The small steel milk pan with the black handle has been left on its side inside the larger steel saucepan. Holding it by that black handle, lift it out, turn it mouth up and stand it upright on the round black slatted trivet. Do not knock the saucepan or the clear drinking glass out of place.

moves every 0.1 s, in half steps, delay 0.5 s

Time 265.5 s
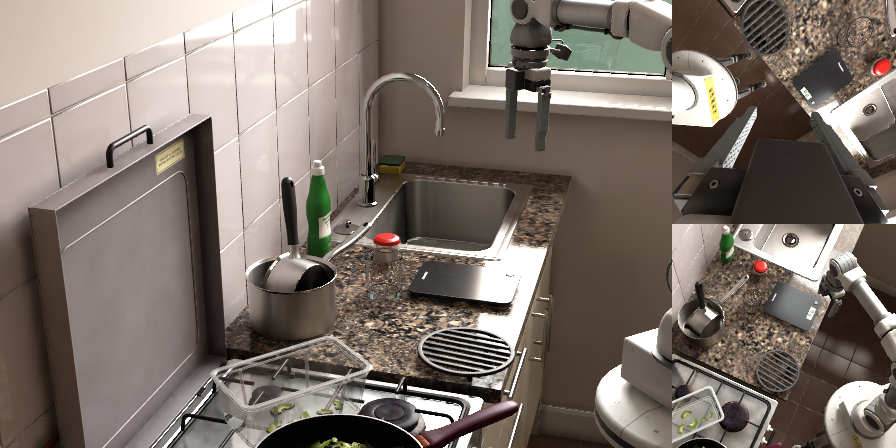C522 R586637691500600500455500589080e637578623

hold
R492502500499502502500
R477506500498506506500
R449512502499514510500
R422518502497522516500
R401524502496528522500
R393528504495532524500
R388528504495534525500
R386526504495532525500
R390526505496532526500
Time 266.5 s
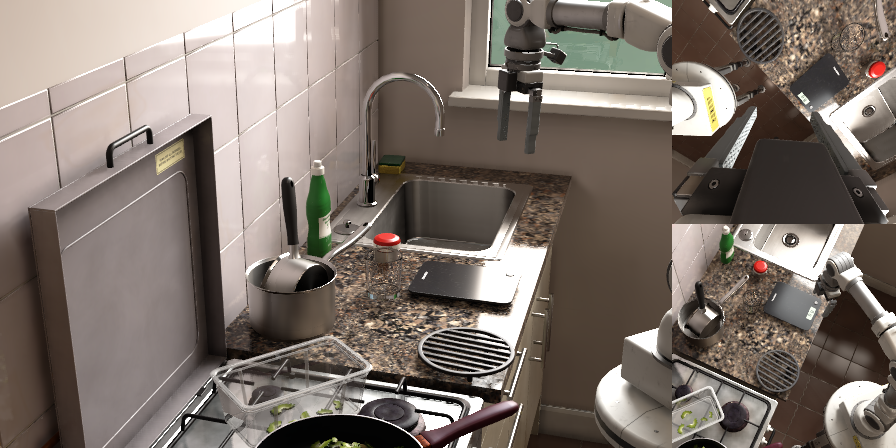C522 R577639691494600499463498593080e634578625

R386526504496532526500
R388526504496532526500
R388524506495532525500
R389526507495534525500
R388526506495534525500
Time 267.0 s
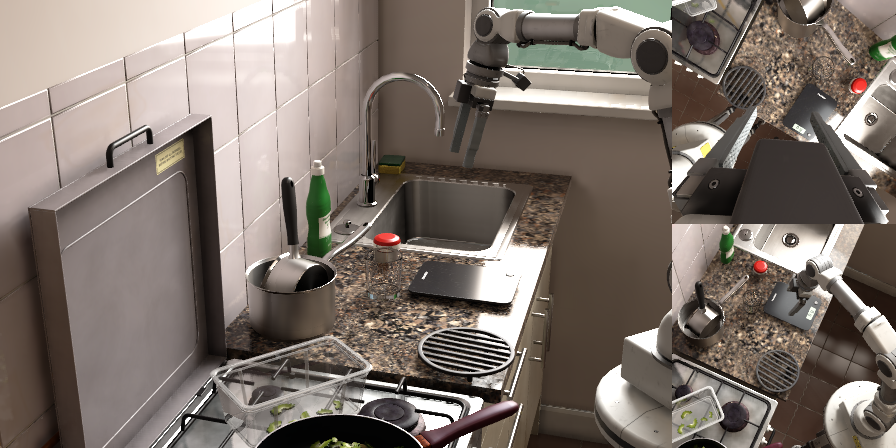C522 R551645692474596499489498599080e625581630

R389526507496532526500
R389524509496532526500
R390524511496532526500
R390524511496532526500
R396524513497532524500
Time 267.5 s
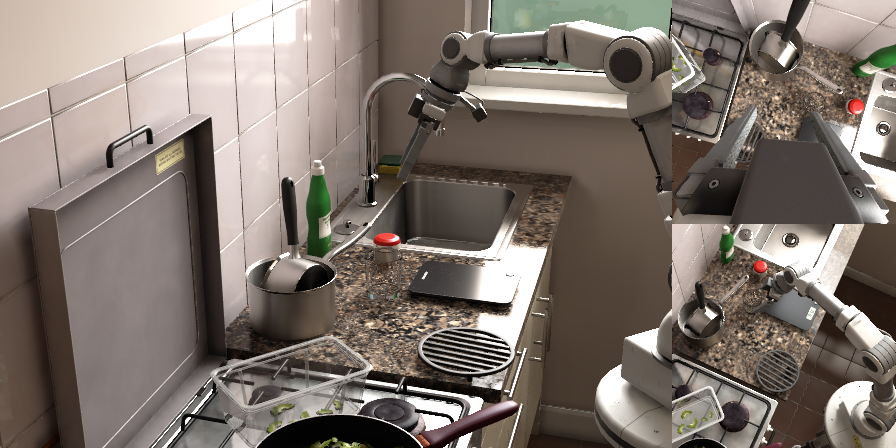C522 R524652694455589505517503598080e615585634

R398524514497532524500
R416520515496526520500
R440514512498518514500
R468506509500510508500
R487502502
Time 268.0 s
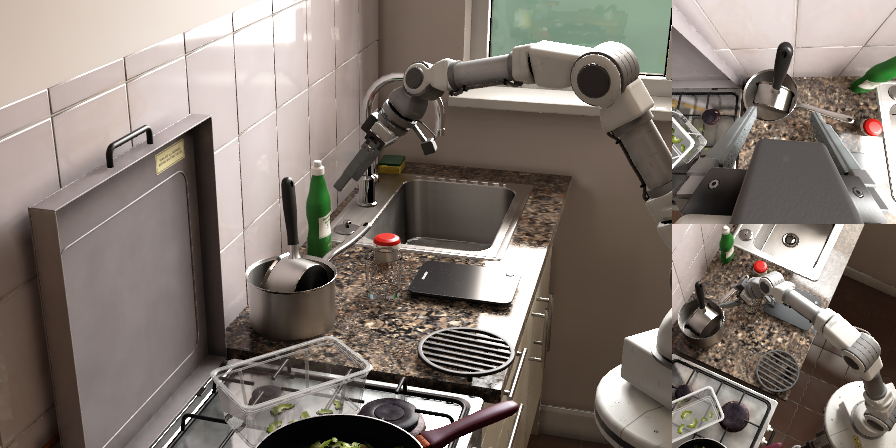C522 R497658696440579516541513590080e602592636

hold
hold
R488512505501500502500
R474526511502500507500
R455546518502500509500
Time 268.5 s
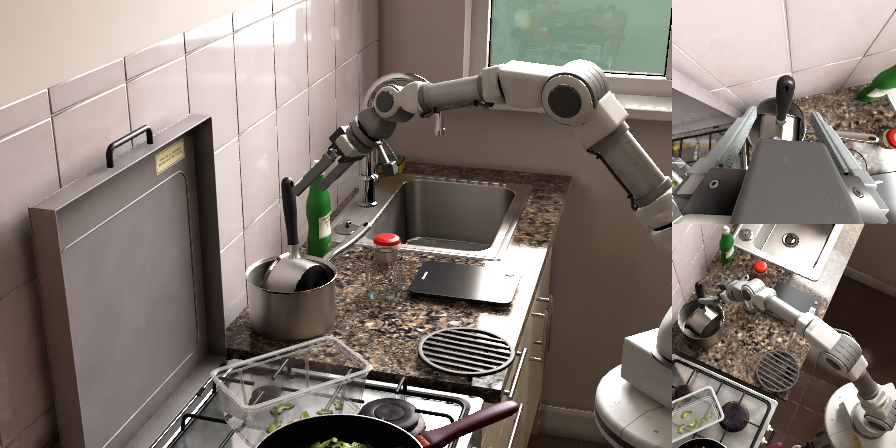C522 R484661698435573524552519583080e594598636

R445554523502500509474
R443556523
R448548520501500502500
R463534512
R477522508
R490510505
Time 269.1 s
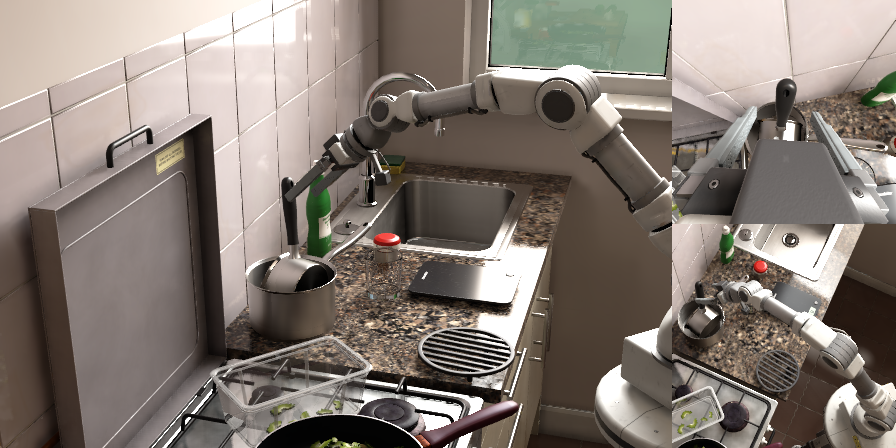C522 R478666701432570524551520584080e589604640

hold
hold
R501500498500500500460
R498500499500500500460
R498500499500500500460
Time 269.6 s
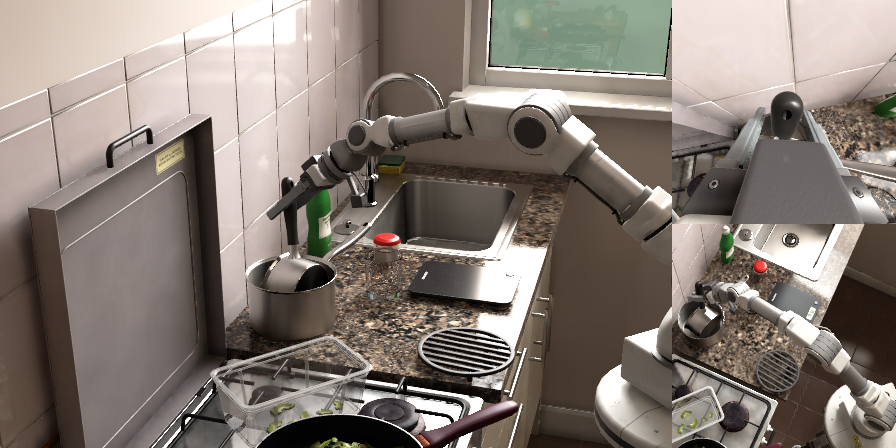C522 R468676704431568525551521584054e582614643

R499500502500500500466
hold
hold
hold
hold
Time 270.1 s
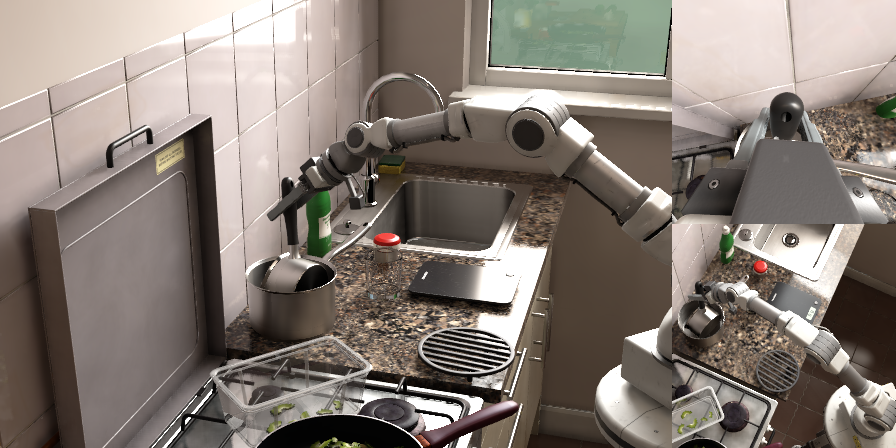C522 R468676704431568525551521584031e582614643

R498492499
R499478498502500501500
R497450495501500502500
R500422492503502505500
R507400490502502507500
R515394486503502509500
R524394484507502512500
R528404481510504515500
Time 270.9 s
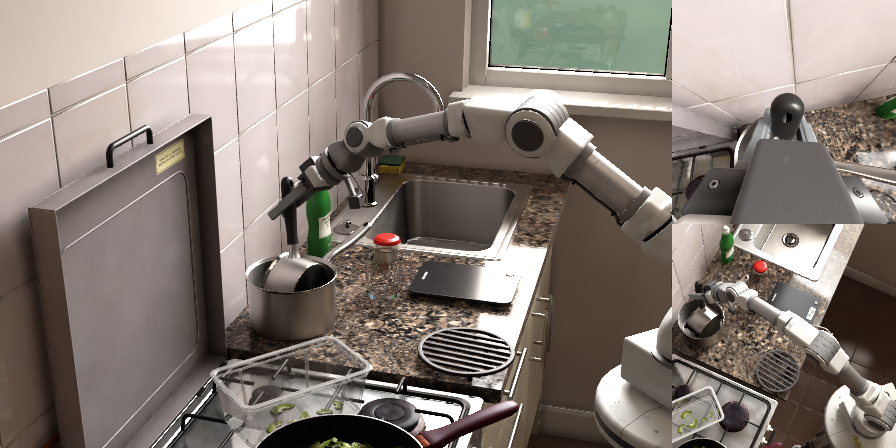C522 R468674704431568525551520584031e582613642

R528424481508504515500
R525446487505504510500
R513474491501502504500
hold
hold
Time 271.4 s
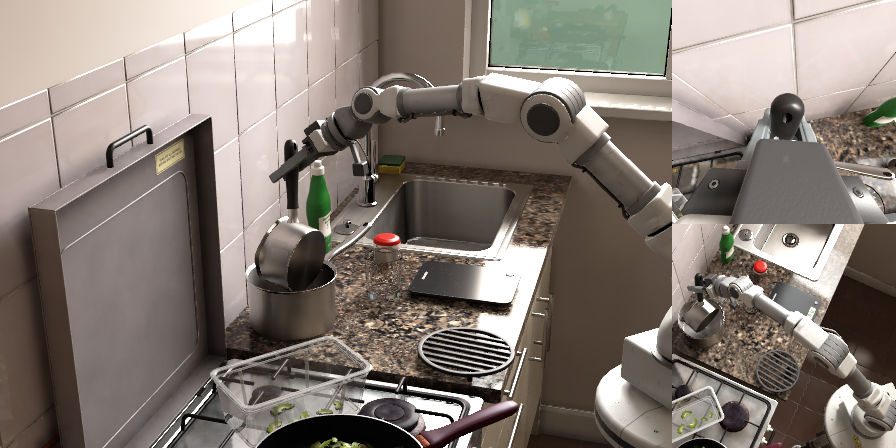C522 R470653702427563529551520584031e588604638

hold
R509498490501494502500
R521498477501488502500
R542496456503476505500
R555496435505468506500
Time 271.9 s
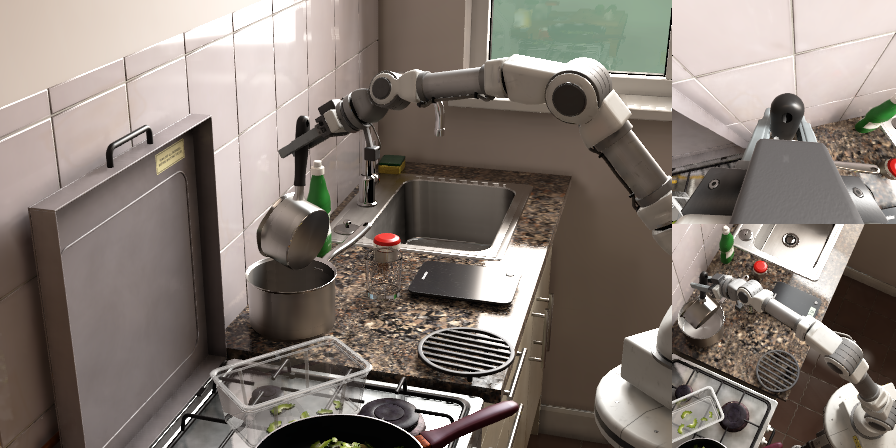C522 R474642699424555533551520583031e595596633

R569498422506462508500e605458533
R573500417508458507500e599466525
R575510416508456507500e593474523
R576520418508458509500e582482520
R579534417508458509500
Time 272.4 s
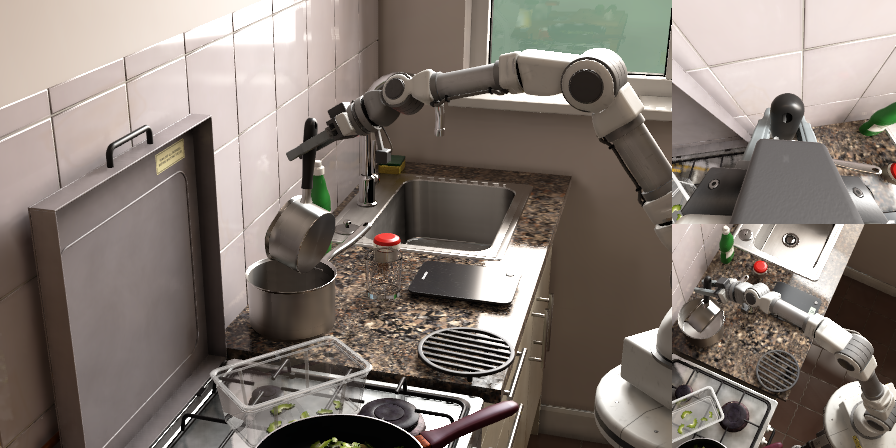C522 R481642692418552524539520590031e607590637

R582544420508456509500
R583548423508456509500
R586550427508456509500
R589550431508456509500
R592550436506456508500
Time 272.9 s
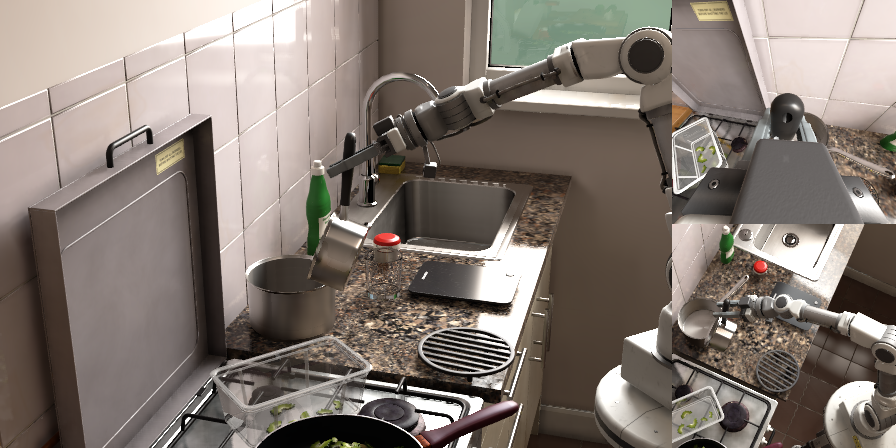C522 R499646672411545499506514599031e628584642

R594550442506458508500
R596548451506462508500
R592544463505470506500e521502514
R588540476503478503500e524502511
R583532495502488501500e527500506
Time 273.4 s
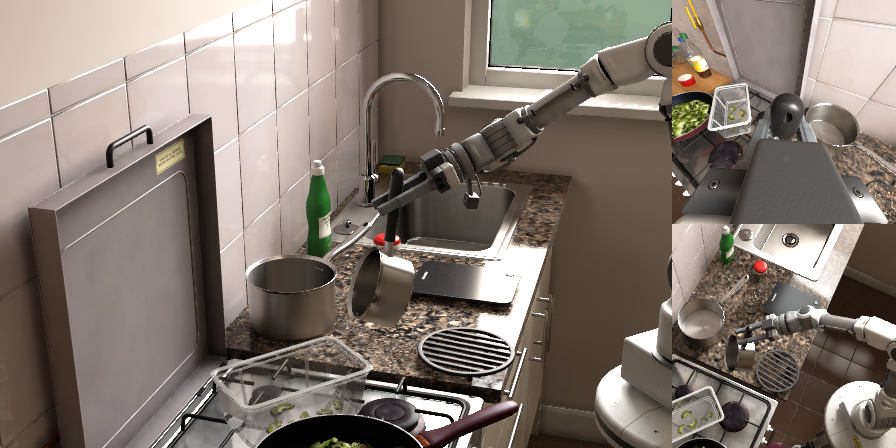C522 R518656656413541473473506596031e635582641

R578528513502494499500e525498499
R584530533502498492500e523498499
R591540544501500488500e524502505
R596552549501500488500
R597560554501500488500
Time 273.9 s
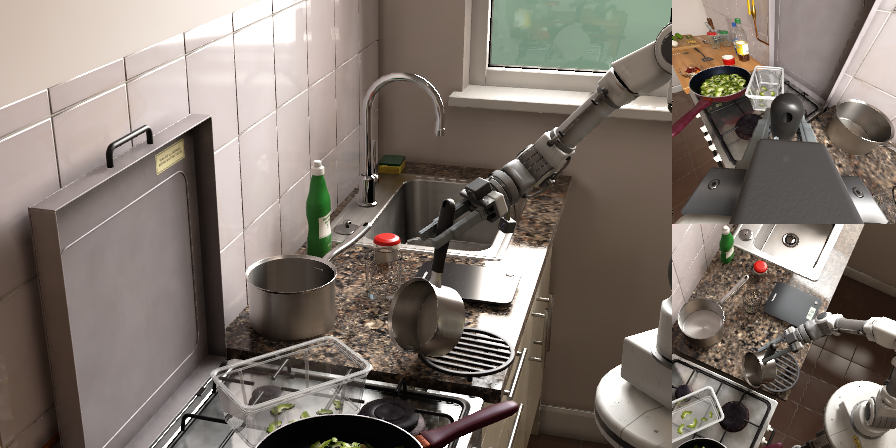C522 R541668647420538454450499587031e642583643

R591572552503500488500
R586580548506500487500
R579590544506502487500
R570594539506502487500
R557590534505500489500
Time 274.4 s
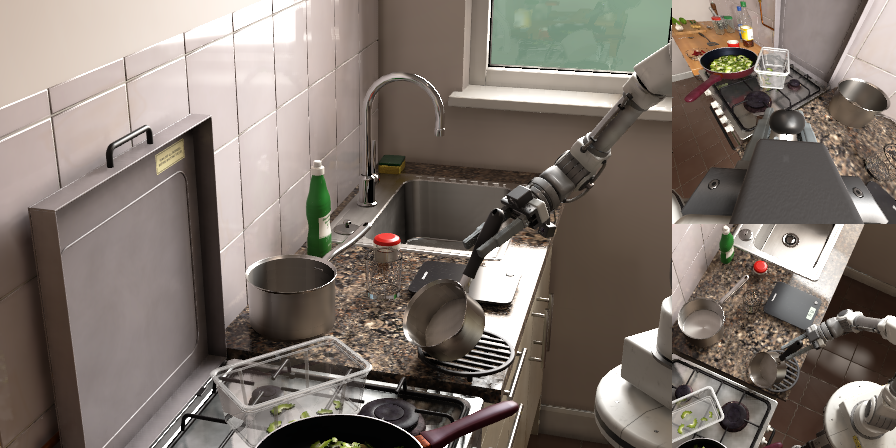C522 R563677658422544455450499587031e648583645

R543580525505500489500
R528564517
R520550510504502493500e514526531
R511530505
R505518504
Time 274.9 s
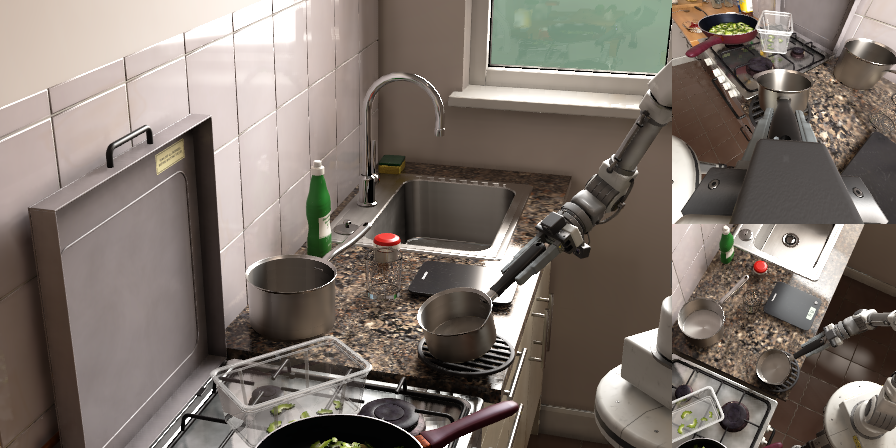C522 R581698668425551458451500587031e655592660

R501510502
hold
hold
hold
R500500500502500499519
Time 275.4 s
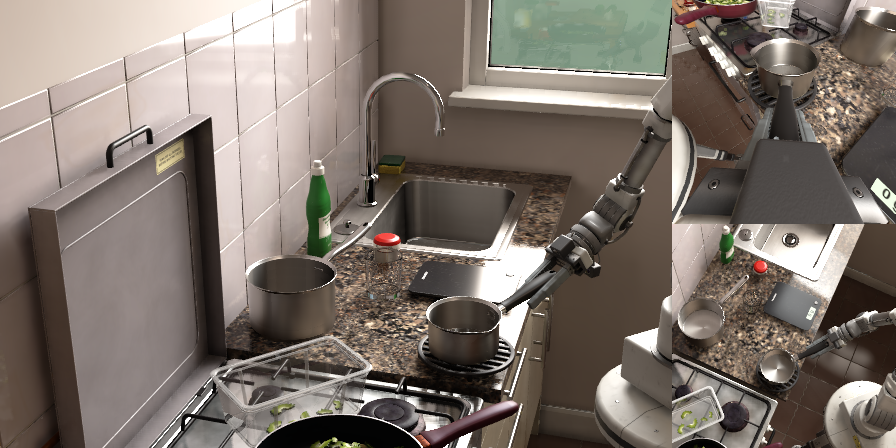C522 R585709670427555459451500587031e658597668

hold
hold
hold
R500490500500500500530
R504472501
R509444505502500499500
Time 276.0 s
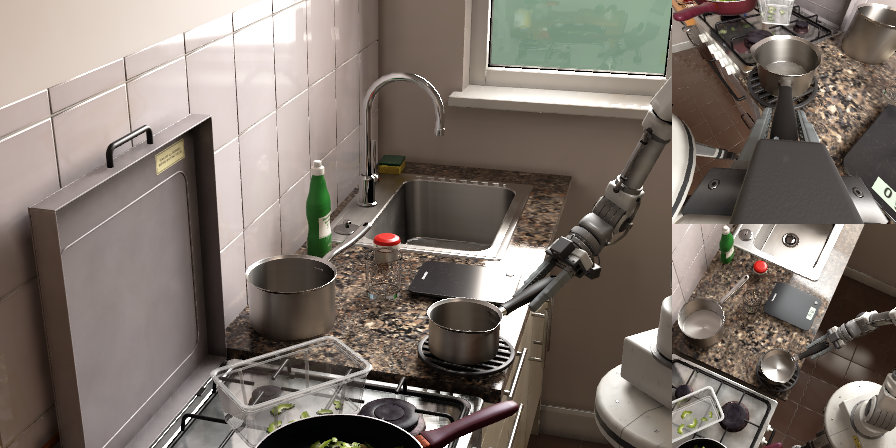C522 R586710671428556459451500587049e657598668

R516414509504500493500
R523396513508500486500
R530390517511500478500
R532402518513500479500
R527424514510500482500
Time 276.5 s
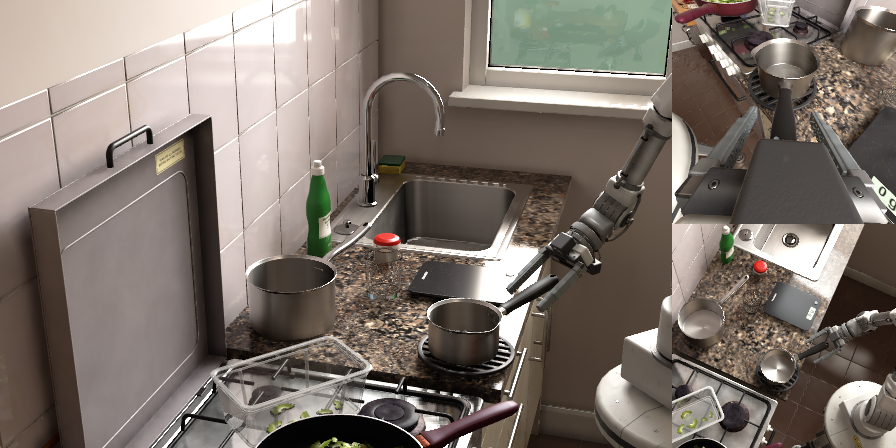C522 R586705671428556460451500587080e657594663

R518452510506500487500
R507478504
R501494502
hold
hold
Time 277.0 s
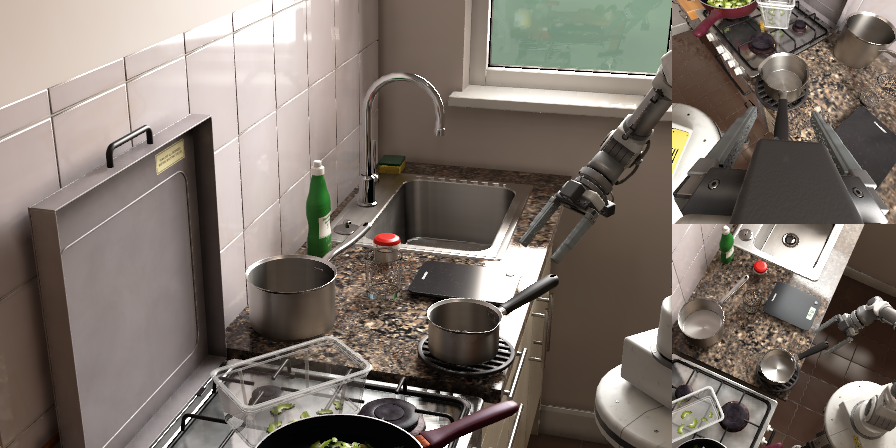C522 R592683674436569465451499587080e651581639

hold
hold
hold
hold
hold
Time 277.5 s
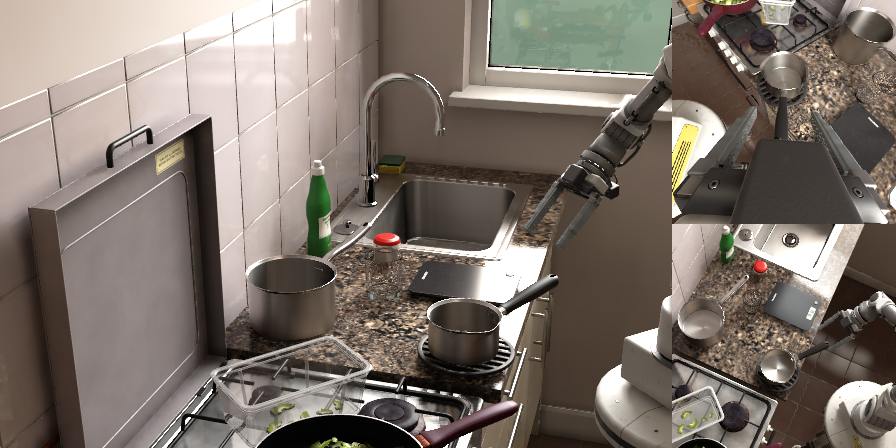C522 R594678675440572466451500587080e649579632

hold
hold
hold
hold
hold
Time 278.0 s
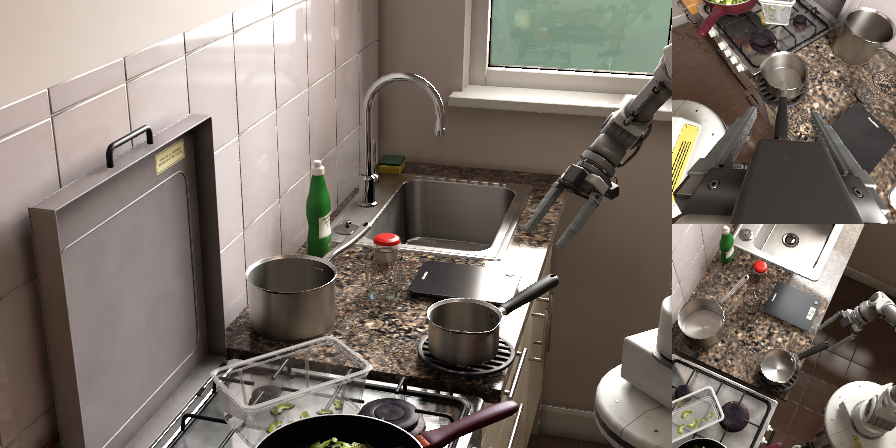C522 R594678675439572466451500587080e649579632

hold
hold
hold
hold
hold
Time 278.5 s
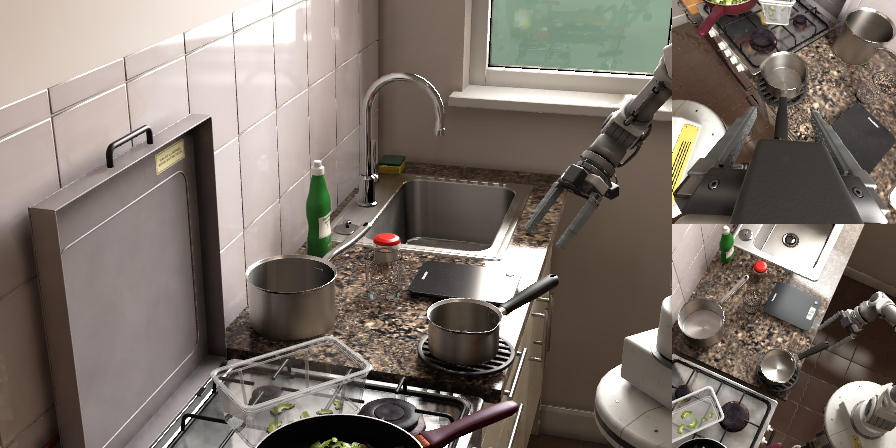C522 R594678675439572466451500587080e649579632

done
